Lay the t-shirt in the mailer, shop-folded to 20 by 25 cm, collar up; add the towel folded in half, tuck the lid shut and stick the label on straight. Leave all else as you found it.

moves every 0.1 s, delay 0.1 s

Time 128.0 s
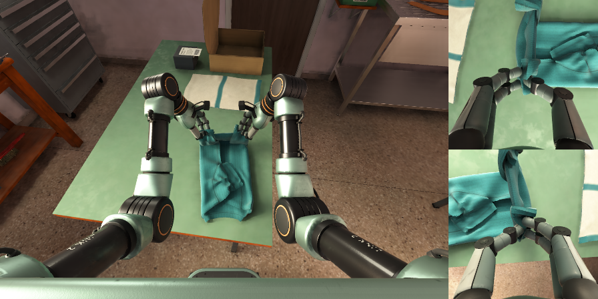C554 R517634367460590518509484598000t500494642i512506644m488508644e543612283 L482634367540590517506516401000t500507642i512490645m488491644e457612283 E500554

B443500500
B448500500
B458500501
B469500501
B482500500
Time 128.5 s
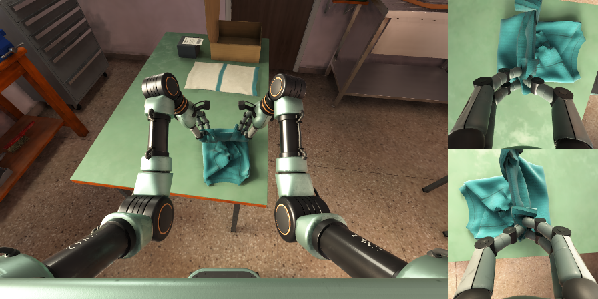C554 R517634368460590518509484598000t500494642i512506644m488508644e543612283 L482634368540590517506516401000t500507642i512490645m488491644e456612284 E500554

hold
hold
hold
hold
hold
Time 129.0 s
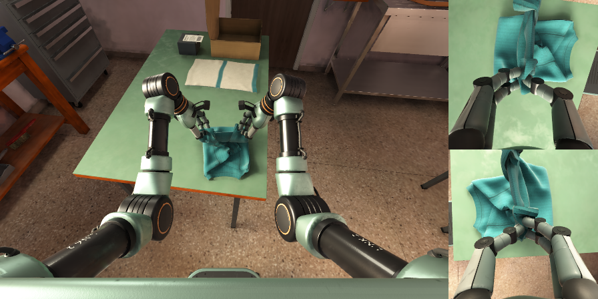C554 R517635368460590518509485598000t500494642i512506644m488508644e543612283 L482634368540590517506515401000t500507642i512490645m488491644e456612284 E500554

hold
hold
hold
hold
R500499499
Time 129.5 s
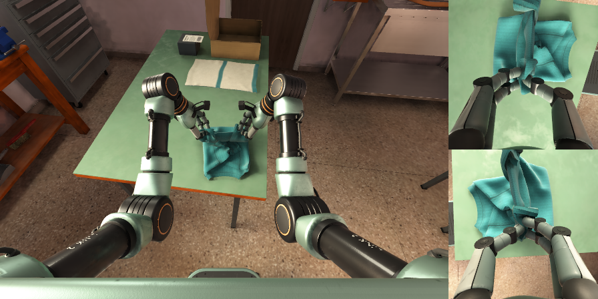C554 R517634368460590518509484598000t500494642i512506644m488508644e543612284 L482634368540590517506516401000t500507642i512490645m488491644e456612284 E500554

hold
hold
R500499501 L500499501 B498500500
R500499503 L500499503 B496500500
R500498504 L500499504 B494500500
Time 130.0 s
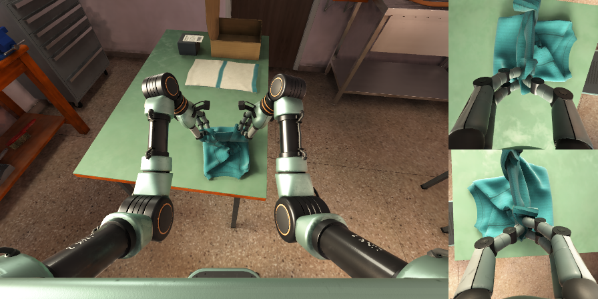C554 R517634368460590518509484598000t500494642i512506644m488508644e543612284 L482634368540590517506516401000t500507642i512490645m488491644e456612284 E500554

R500498505 L500499505 B493500500
R500499508 L500499508 B491500500
R500499510 L500499510 B489500500
R500499511 L500498511 B487500500
R500499511 L500498511 B486500500
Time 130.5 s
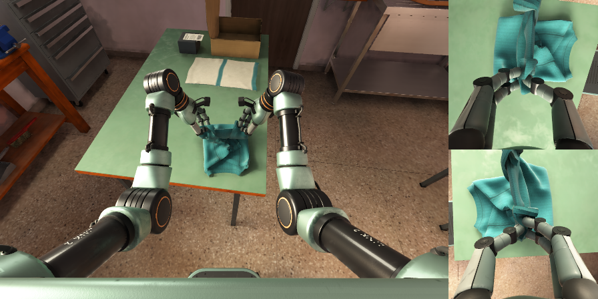C554 R517634372460590518509484598000t500494642i512506644m488508644e544609286 L482634372540590517506515401000t500507642i512490645m488491644e455609287 E500554

R500498513 L500498513 B485500500
R500499514 L500499514 B485500500
R500499514 L500499513 B485500500
R501499514 L500499514 B484500500
R501498513 L500499514 B484500500
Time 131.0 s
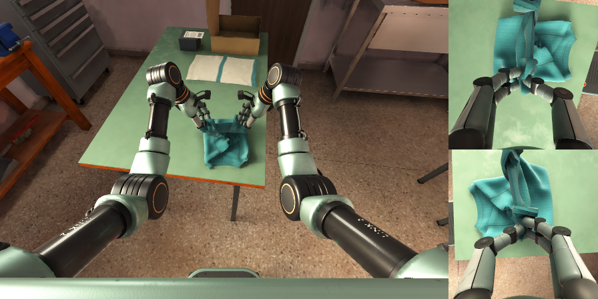C554 R517634380460590518508485598000t500494642i512506644m488508644e546604293 L483634380540590516506515401000t500507642i512490645m488491644e454604294 E500554

R500498513 L500498514 B485500500
R500498513 L500498512 B486500500
R500499512 L500499511 B486500500
R500499511 L500499511 B487500500
R500498508 L500498509 B489500500
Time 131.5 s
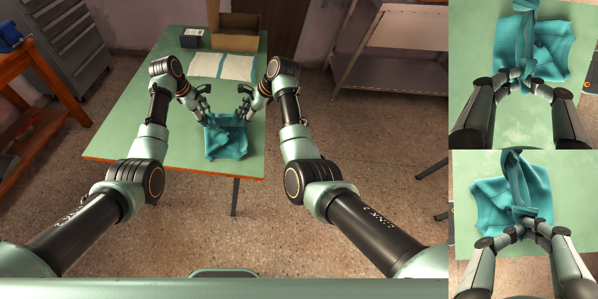C554 R517634388460590518508485598000t500494642i512506644m488508644e547597299 L483634388540590516506515401000t500507642i512490645m488491644e452597300 E500554

R500498507 L500498508 B491500500
R500500506 L499499506 B493500500
R500499504 L499499504 B495500500
R501499502 B497500500
hold
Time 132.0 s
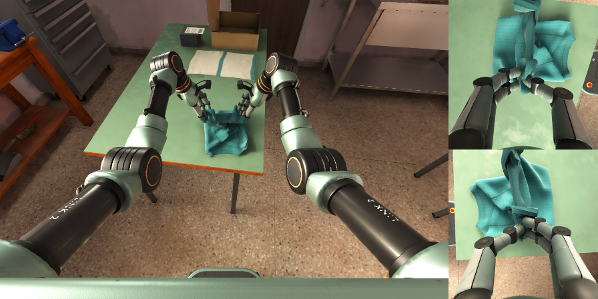C554 R517634392460590518508484598000t500494642i512506644m488508644e548592303 L482634392540590517506516401000t500507642i512490645m488491644e451592304 E500554

R500499499 L500499499
hold
hold
hold
hold
R500502493501501500500 L500502493501500500500
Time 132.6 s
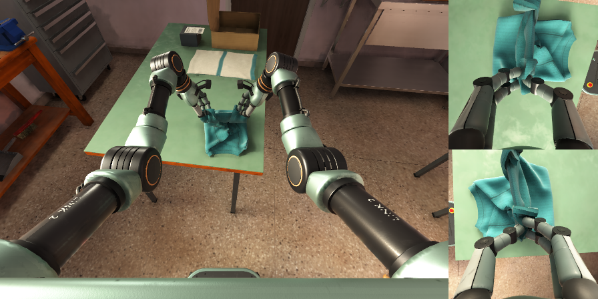C554 R517634393460590518509484598000t500494642i512506644m488508644e548592303 L482634392540590517506516401000t500507642i512490645m488491644e451592303 E500554

R500506488502501501500 L500506489502499499500
R500508487503501501500 L500508487503499499500
R501508487503501501500 L501508487503499499500
R500509488503501501500 L501509487502499499500
R500509489502501501500m500480490 L500509489502499499500
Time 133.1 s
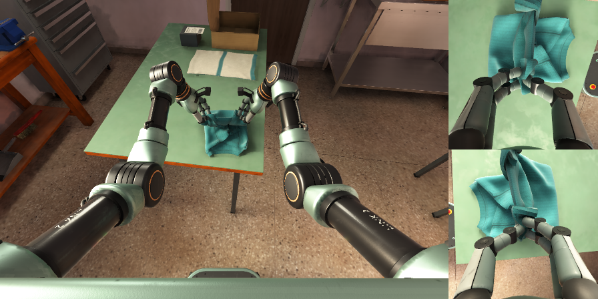C554 R517638388460589522511481598000t500494642i512506644m488508644e547601297 L483638388541589521508519402000t500507642i512490645m488491644e452600297 E500554

R500509489502501501500 L500509489503499499500
R500509489503501501500 L500509489503498499500
R500509490503501501500 L501509490503498499500
R500509491503501501500 L501508491503499499500
R500509491503501500500 L500509490503499499500
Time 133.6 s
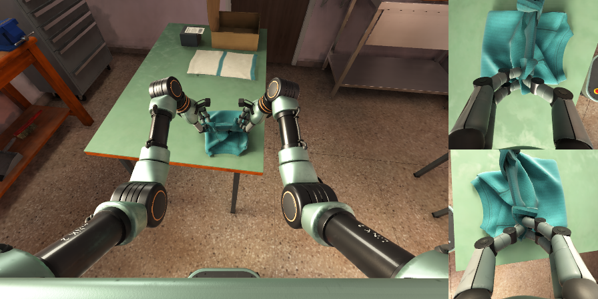C554 R518643383459587527513476596000t500494642i512506644m488508645e547609289 L483643383542587526511524404000t500507642i512490645m488491644e453608289 E500554

R500509491503502500500 L499510491503499500500
R499510491503502501500 L499510491503499500500
R500510491503502501500 L500509491503498499500
R500510492 L500510492503498499500
R500510493503501500500 L500511493502499499500
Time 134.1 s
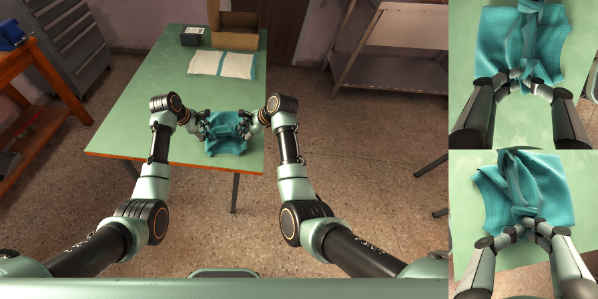C554 R517649379459585533516471594000t500494642i512506644m488508645e546615281 L483649378542585532514529405000t500507642i512490645m488491644e454614281 E500554

R500511493503501501500 L500511493503499499500
R500510493503502501500 L499510493503498500500
R500505495 L500505495
R500501498
hold
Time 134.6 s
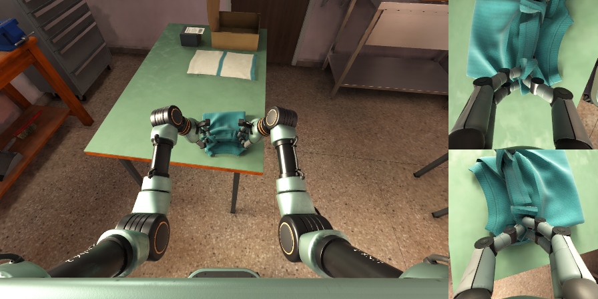C554 R517654376459583538519467592000t500494642i512506644m488508645e545618275 L482654376542583537516533407000t500507642i512490645m488491644e454618276 E500554

L500500500
hold
hold
hold
hold
hold
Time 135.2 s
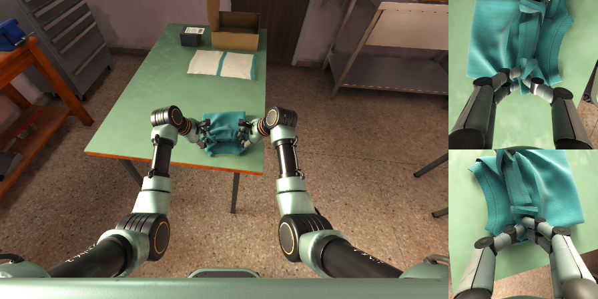C554 R517654376459583538519467592000t500494642i512506644m488508645e545618275 L482654376542583537516533407000t500507642i512490645m488491644e454618276 E500554

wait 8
Lt500480489i500518492m500516493
Rt500516492i500488495m500486494 Lt500486493i500514494m500512495
Rt500501500i500501500m500499499 Lt500488494i500512495m500510496
R500499498t500489503i500510502m500508501 Lt500493497i500508497m500506498
Rt500487503i500511502m500509501 Lt500503501i500500499m500498501
Rt500487503i500511502m500510502 Lt500510503i500494501m500493502
Rt500494501i500505501m500505501 Lt500511503i500493501m500492502
Rt500499500m500501500 Lt500510502i500493501m500493501
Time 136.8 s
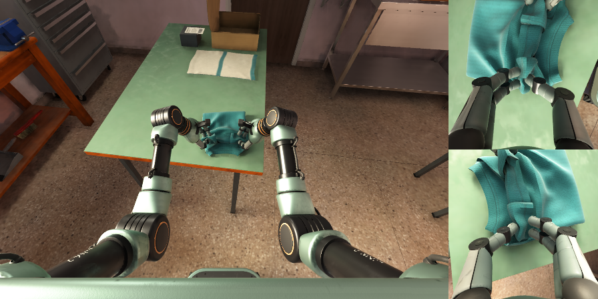C554 R517654376459583538519467592019t500481646i512517646m488517646e545618275 L482654376542583537516533407009t500513644i512487646m488487646e454618276 E500554

Ri500499500m500499500 Lt500504501i500497501m500497500
Lt500501500
Rt500498500i500503500m500503500 Lt500502500i500497500m500497500
Ri500503500m500503500 L500499498
R500499498
hold
Rt500498500i500502500m500502500 Lt500502500i500498500m500498500
